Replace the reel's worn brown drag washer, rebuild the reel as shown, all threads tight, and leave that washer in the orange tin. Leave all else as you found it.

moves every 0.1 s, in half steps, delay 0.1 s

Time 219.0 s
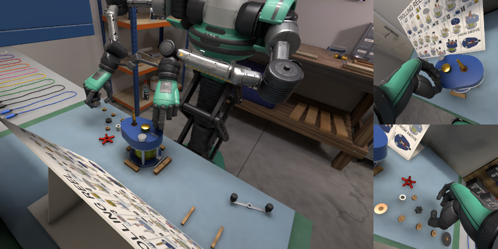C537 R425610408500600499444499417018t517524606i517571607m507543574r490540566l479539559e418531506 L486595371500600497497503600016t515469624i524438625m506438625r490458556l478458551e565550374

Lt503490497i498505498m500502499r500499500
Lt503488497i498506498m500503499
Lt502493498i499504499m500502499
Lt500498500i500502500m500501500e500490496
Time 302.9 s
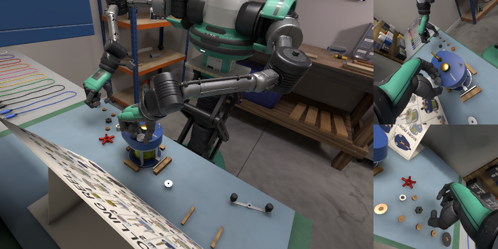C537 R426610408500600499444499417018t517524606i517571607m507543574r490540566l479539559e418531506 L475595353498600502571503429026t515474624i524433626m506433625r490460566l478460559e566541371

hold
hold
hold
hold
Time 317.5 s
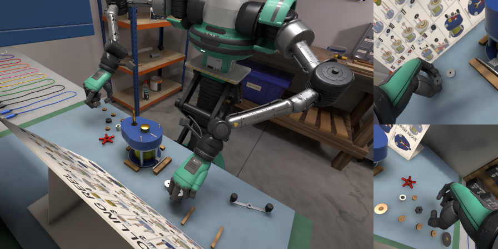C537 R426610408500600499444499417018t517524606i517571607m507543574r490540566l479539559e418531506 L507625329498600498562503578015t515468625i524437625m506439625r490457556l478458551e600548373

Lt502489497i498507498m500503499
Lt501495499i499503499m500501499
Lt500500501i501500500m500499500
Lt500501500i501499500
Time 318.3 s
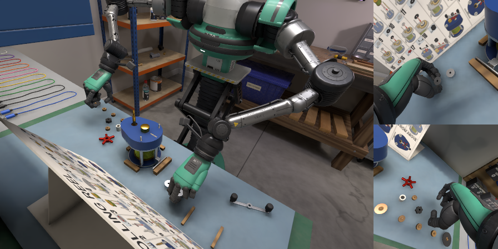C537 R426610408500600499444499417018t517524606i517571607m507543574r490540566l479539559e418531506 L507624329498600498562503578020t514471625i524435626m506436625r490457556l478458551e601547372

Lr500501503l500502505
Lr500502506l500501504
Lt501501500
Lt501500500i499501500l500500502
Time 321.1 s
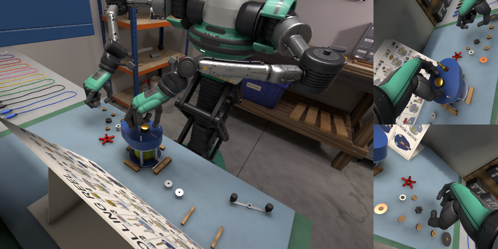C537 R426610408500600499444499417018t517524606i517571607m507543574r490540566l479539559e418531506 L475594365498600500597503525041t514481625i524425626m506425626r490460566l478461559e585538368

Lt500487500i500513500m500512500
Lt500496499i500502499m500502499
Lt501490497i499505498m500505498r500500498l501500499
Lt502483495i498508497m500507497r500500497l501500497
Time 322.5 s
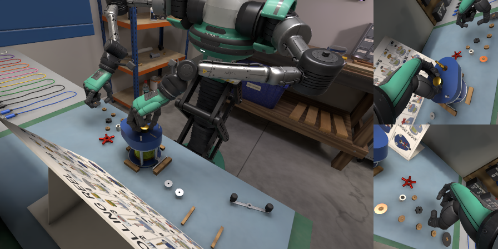C537 R425610408500600499444499417018t517524606i517571607m507543574r490540566l479539559e418531506 L475595365497600499597503525020t515470624i524435625m506435624r491460558l479460553e585539368

L500472500
L500470500
L500462500r500499499l500499499
L500454500
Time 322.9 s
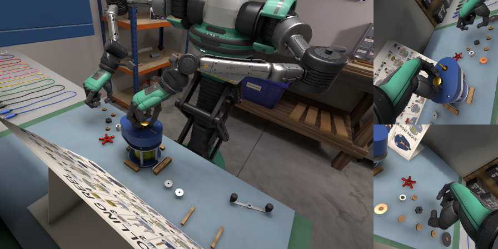C537 R426610408500600499444499417018t517524606i517571607m507543574r490540566l479539559e418531506 L476590365497600499597503524020t515470624i524435625m506435624r490459557l478459552e585537368

L500446500
L500440500e499470496
L500436500
L500436500
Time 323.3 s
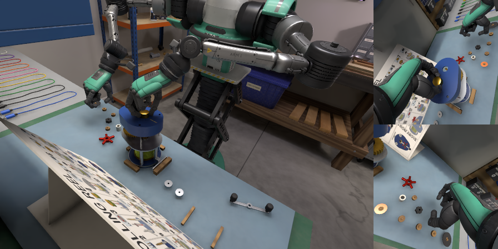C537 R426610408500600499444499417018t517524606i517571607m507543574r490540566l479539559e418531506 L475579364497600499597503524020t515470624i524435625m506435624r490458556l478458551e585533367

L506446498
L514462497
L536478488
L560490478
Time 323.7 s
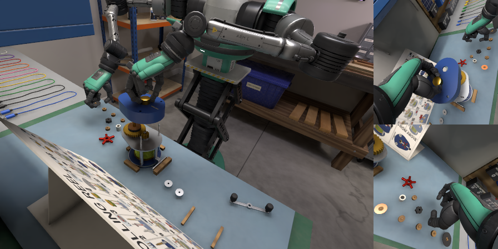C537 R425610408500600499444499417018t517524606i517571607m507543574r490540566l479539559e418531506 L477568364497600499597503524020t515470624i524435625m506435624r490458556l478458551e586528367

L583498469
L596500466e589496519
L602500464e596494526
L602498464502500499500e592496532
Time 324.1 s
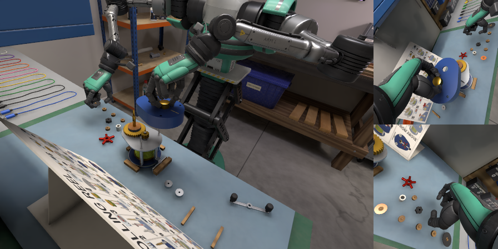C537 R426610408500600499444499417018t517524606i517571607m507543574r490540566l479539559e418531506 L493567358497600498597503524020t515470624i524435625m506435624r490458556l478458551e602528369

L598506465e586498537
L594516467
L576542474
L553572481
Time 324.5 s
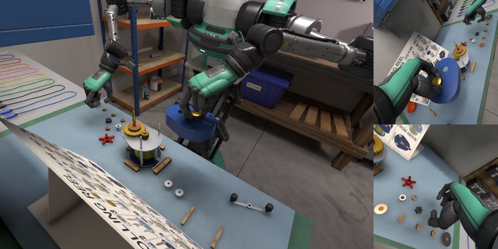C537 R425610408500600499444499417018t517524606i517571607m507543574r490540566l479539559e418531506 L514569351497600499597503524020t515470624i524435625m505435624r490458556l478458551e621528377

L534594489
L524602490
L521604494
L521600494
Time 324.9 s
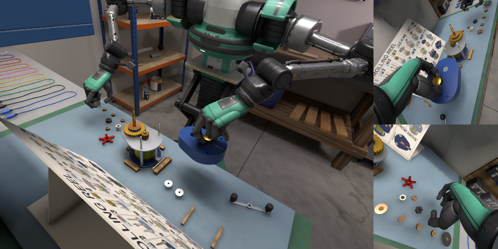C537 R426610408500600499444499417018t517524606i517571607m507543574r490540566l479539559e418531506 L523588348497600499597503524020t514470624i524435625m505435624r490458556l478458551e626531381

L516586496
L510570498
L504554500
L503542501e491506495
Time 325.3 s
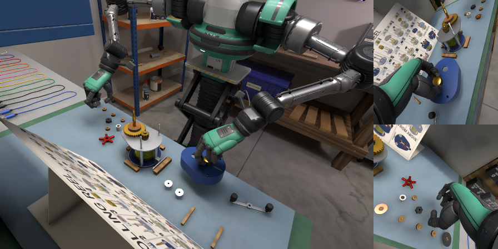C537 R426610408500600499444499417018t517524606i517571607m507543574r490540566l479539559e418531506 L526607346497600499597503524020t514470624i524435625m505435624r490458556l478458551e626536381

L500526500
hold
L500500500
hold
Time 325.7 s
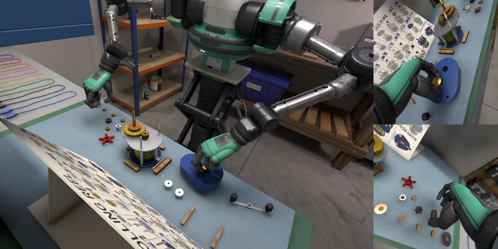C537 R425610408500600499444499417018t517524606i517571607m507543574r490540566l479539559e418531506 L526613346497600499597503524020t514470624i524435625m505435624r490458556l478458551e624537381

hold
hold
L501502502
L501504502
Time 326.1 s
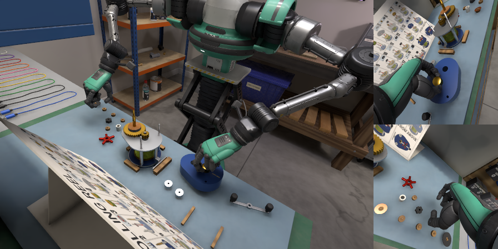C537 R426610408500600499444499417018t517524606i517571607m507543574r490540566l479539559e418531506 L526613346497600499597503524020t514470624i524435625m505435624r490458556l478458551e624537381

L500506500
L500504500i498511496m501508497r500499500
L500504500
L500506500
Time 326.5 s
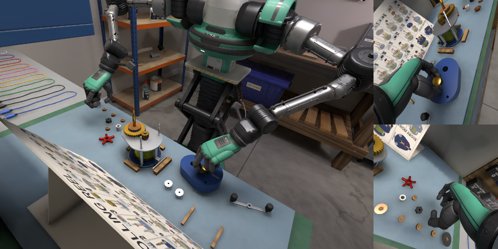C537 R426610408500600499444499417018t517524606i517571607m507543574r490540566l479539559e418531506 L527615346497600499597503524020t514470624i524436625m506435624r490457556l478458551e624537380

L500506500
L501504502
L501504502
L500506500
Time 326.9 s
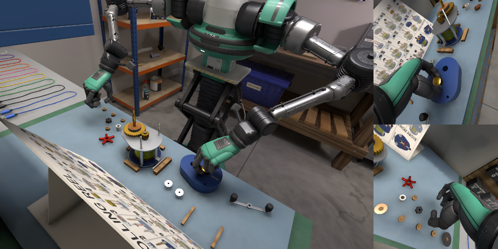C537 R426610408500600499444499417018t517524606i517571607m507543574r490540566l479539559e418531506 L527616346497600499597503524020t514470624i524436625m507435624r490457556l478458551e624538380

L500506500
L500498500
hold
hold
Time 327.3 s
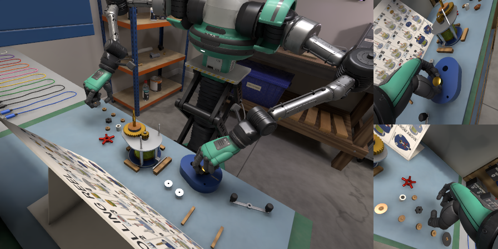C537 R426610408500600499444499417018t517524606i517571607m507543574r490540566l479539559e418531506 L527616346497600499597503524020t514470624i524436624m507435624r490457556l478458551e624538380

hold
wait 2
R505476496t499494500i499505500 Lt503481494i498510497
R510452492499500498500t499492501i499508500
R518426484499500496500
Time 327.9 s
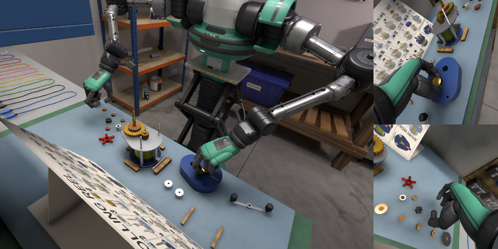C537 R426608407500600499444499417021t517522606i517572607m507543574r490540566l479539559e418531506 L526616346497600499597503524020t514470624i524436624m507435624r490457556l478458551e624538380

R524412480498500494500
R535408469498500494500
R548418457498500494500e498472462
R564440445498500494500e500474435
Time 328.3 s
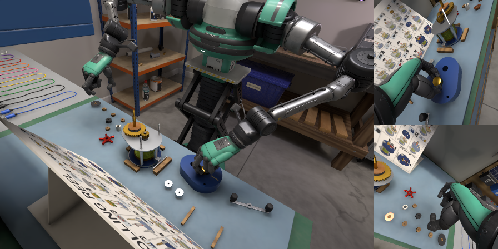C537 R431591403503600497444500417030t516516607i516579607m507543574r490540566l479539559e418526505 L526616346497600499597503524020t515470624i524435625m507435624r490457556l478458551e624538380

R573462435496500495500e505484421
R580482430e511494409
R582494429497500497500e517498407
R582502431498500494500e522502409
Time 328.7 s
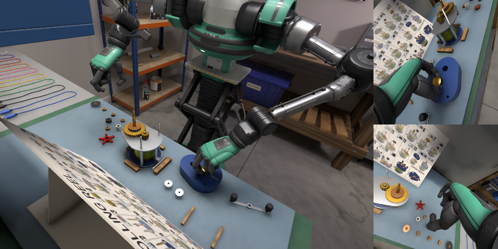C537 R446582389506600495444500417030t516516607i516579607m507543574r490540566l479539559e419523489 L526616346497600499597503524020t515470624i524435625m507435624r490457556l478458551e624538380

R579506432498500494500e528506414
R565516442497500497500e531510425
R548532457
R526556479497500499500
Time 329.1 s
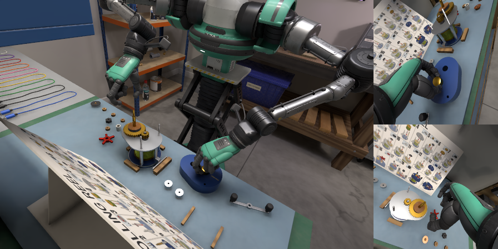C537 R461583376509599494444500417030t516516607i516579607m507543574r490540566l479539559e425524470 L526616346497600499597503524020t515470624i524435625m507435624r490457556l478458551e624538380

R509572494
R498566501
R498548501
R501526502
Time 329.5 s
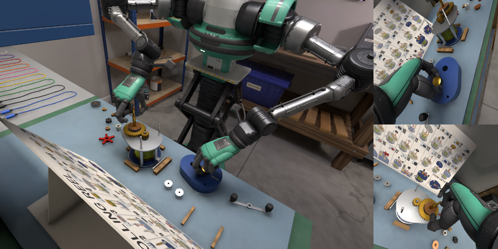C537 R466596372510599494444500417030t516516607i516579607m507543574r490540566l479539559e427531465 L526616346497600499597503524020t515470624i524435625m507435624r490457556l478458551e624538380

Re501498497
hold
hold
R499514498
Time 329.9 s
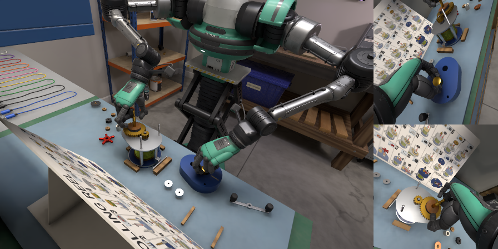C537 R466600372510599493444500417030t516516607i516579607m507543574r490540566l479539559e428531465 L526616346497600499597503524020t515470624i524435625m507435624r490457556l478458551e624538380

R499528498
R499522498
Rt500502499i500497500
Rt501507499i501491500
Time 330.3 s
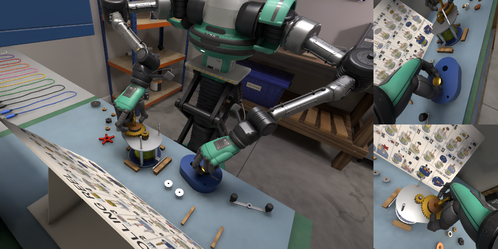C537 R466604372510599493444500417030t516516607i516579607m507543574r490540566l479539559e428533465 L526616346497600499597503524020t515470624i524435625m507435624r490457556l478458551e624538380

Rt500505500i500498500
Rt500502500i500498500m500500498r500500498l500500499
Rt500498500i501496500m499500500r499500500l500500501
R498500501i501495500r500500501l500500501
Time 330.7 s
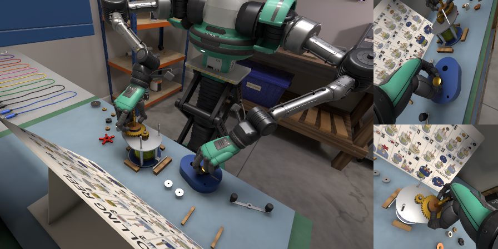C537 R466604372510599493444500417023t516520607i516574607m507544574r490540566l479539559e428533465 L527616346497600499597503524020t515470624i524435625m507435624r490457556l478458551e624538380

Rt500499500i500498500m500500501r500500501
Rt500503500m500500499r500500499l500500499
Rm500500498r500500497l500500497
Rt500503499m500500497
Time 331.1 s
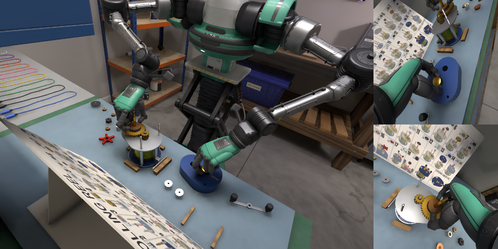C537 R465603372510599493444500417023t517519607i517571608m506543574r490540566l479539560e428533465 L526616346497600499597503524020t515470624i524435625m507435624r490457556l478458551e624538380

R500500500i500498499m500500497r500500497l501501498
Rr500501498
R500498500l500500499
hold
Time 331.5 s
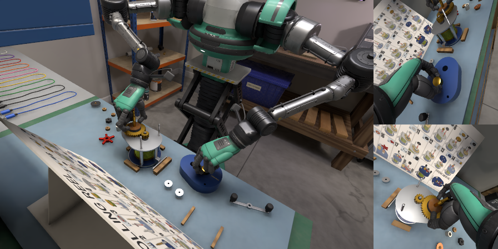C537 R465603372510599493444500417022t517520607i517572607m506544570r490541562l479540557e428533465 L526616346497600499597503524020t515470624i524435625m507435624r490457556l478458551e624538380

hold
R500498500
R500496500
R500494500
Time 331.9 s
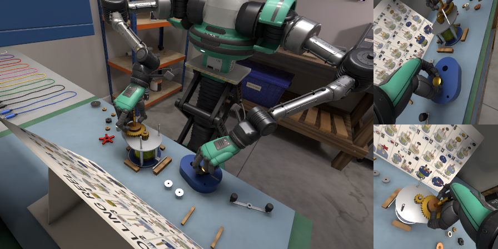C537 R465603372510599493444500417022t517520607i517572607m506543570r490541562l478539556e428533465 L526616346497600499597503524020t515470624i524435625m507435624r490457556l478458551e624538380

R500494500 Lt504481494i499510498m499508497
R500494500
R500494500
hold
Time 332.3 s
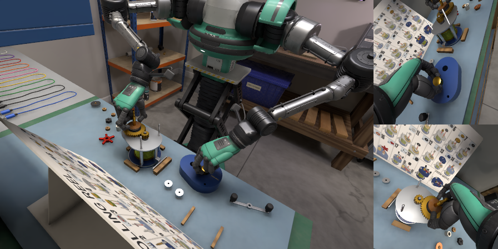C537 R465602372510599493444500417022t517520607i517572607m506543570r490541562l478539556e428533465 L526616346497600499597503524020t516470624i524435625m506435624r490457556l478458551e624538380

hold
hold
R500488500
R500478500
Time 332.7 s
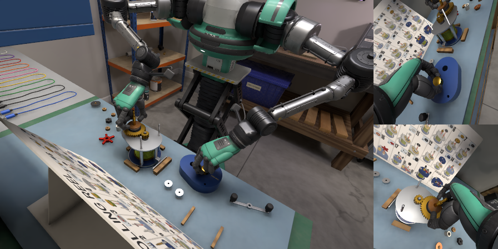C537 R465602372510599493444500417022t517520607i517572607m506543570r490541562l478539556e428533465 L526616346497600499597503524020t516470624i524435625m506435624r490457556l478458551e624538380

R500474500
R500474500
R500472500
R500472500e498482501 Lt502481494i498510496
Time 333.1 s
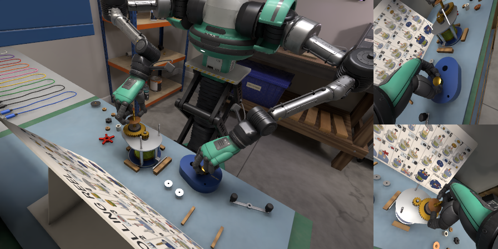C537 R465597372510599493444500417022t517520607i517572607m506543570r490541562l478539556e427531465 L526616346497600499597503524020t516470624i524435625m506435624r490457556l478458551e624538380

R500470500e497480503
R500466500e497482503
R500462500e497482503
R500466500
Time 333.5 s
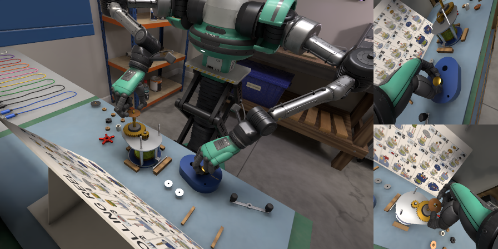C537 R465589372510599493444500417022t517521607i517572607m506543570r490541562l478539556e427527466 L526616346497600499597503524020t516470624i524436625m506435624r490457556l478458551e624538380

R500478500
hold
hold
hold
R485492517
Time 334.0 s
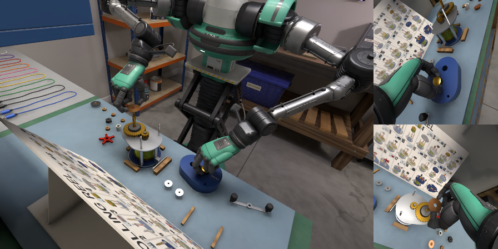C537 R465586372510599493444500417022t517521607i517572607m506543570r490541562l478539556e427525466 L526616346497600499597503524020t516470624i524435625m506435624r490457556l478458551e624538380

R468484539
R451484560 Lt501481494i498510497
R439488574e467490590
R431494581501498502500e471490602
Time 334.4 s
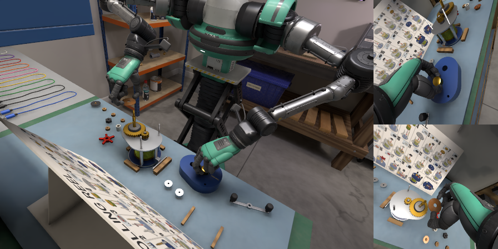C537 R459584379510599493444500417022t517521607i517572607m506543570r490541562l478539556e423525475 L527616346497600499597503524020t516470624i524435625m506435624r490457556l478458551e624538380

R430502584e479498605
R432516583503500501500e487506604
R435534580e496514598
R447558562503500501500e501518573
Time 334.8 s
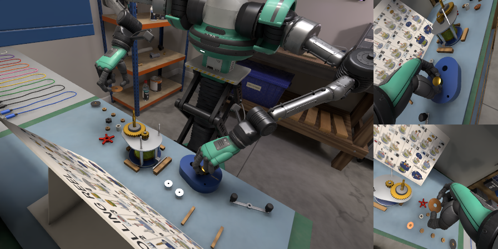C537 R445584397509599493445499417022t517521607i517572607m506543570r490541562l478539556e418524498 L526616346497600499597503524020t515470624i524435625m506435624r490457556l478458551e624538380

R460586546e502524544
R475602529e502528516
R487606516501500502500
R493602509501500502500
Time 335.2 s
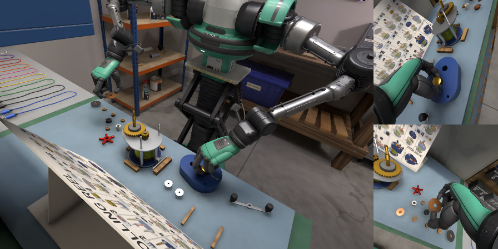C537 R436598407509599494445500417022t517521607i517572607m506543570r490541562l478539556e418529508 L526616346497600499597503524020t515470624i524435625m506435624r490457556l478458551e624538380

R493596509
R495576509
R498550505
R499524503
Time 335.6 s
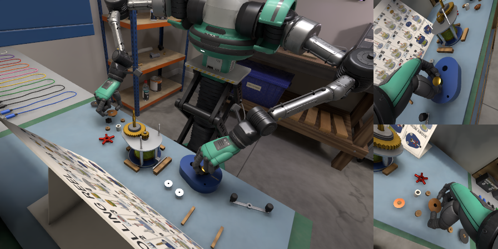C537 R434619409508600495445500417022t517521607i517572607m506543570r490541562l478539556e419536505 L526616346497600499597503524020t515470624i524435625m506435624r490457556l478458551e624538380

hold
R500500500501500502500
hold
hold
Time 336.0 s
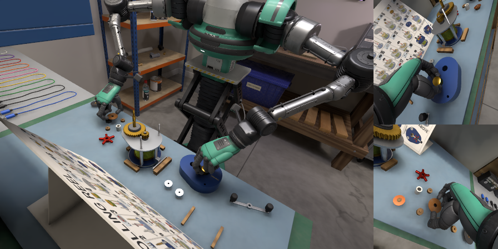C537 R434624410508600495445500417022t517521607i517572607m506543570r490541562l478539556e419537505 L526616346497600499597503524020t515470624i524435625m506435624r490457556l478458551e624538380

R521500505497500499500
R540502508495500498500e501504502
R545506510493500498500e502506499
R540506508
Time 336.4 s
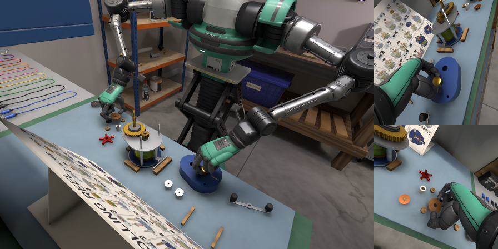C537 R438624411508599494445499417022t517521607i517572607m506543570r490541562l478539556e419538505 L526616346497600499597503524020t515470624i524435625m506435624r490457556l478458551e624538380

R524514506
R508520503
R500514500
R500504500
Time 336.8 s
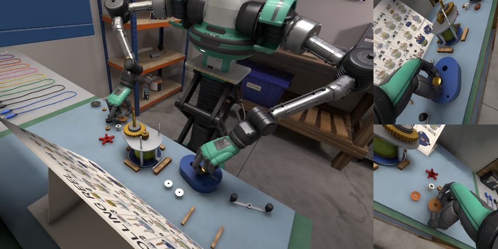C537 R444627412508599492445497417022t517521607i517572607m506543570r490541562l478539556e419540504 L526616346497600499597503524020t515470624i524435625m506435624r490457556l478458551e624538380

hold
hold
Rt499501500
Rt499500500i500499500
Rt500499500i500501500
